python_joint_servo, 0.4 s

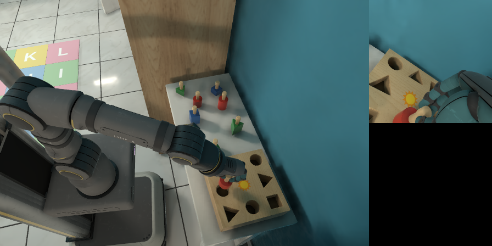R joints 15 -4 -4 108 8 41 -13, 473 -110 142, -1 1 -100, 98 -18 -1, 8, tips 13 28 104, 20 50 106, 5 48 105. Torso joints 327. Base. Camera 355 -315 725, 3 55 -84, 100 -10 -3
arm.servo_j([0.257, -0.066, -0.072, 1.877, 0.144, 0.707, -0.225])
arm.gripper.move(0.008)
arm.move_thumb(0.013, 0.028, 0.104)
arm.move_index(0.020, 0.050, 0.106)
arm.move_middle(0.005, 0.048, 0.105)
torso.move(0.327)
base.move(0.000, 0.000, 0.000)

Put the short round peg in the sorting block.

arm.servo_j([0.271, -0.073, -0.092, 1.936, 0.158, 0.656, -0.248])
arm.gripper.move(0.000)
arm.move_thumb(0.014, 0.039, 0.100)
arm.move_index(0.018, 0.043, 0.103)
arm.move_middle(0.005, 0.044, 0.103)
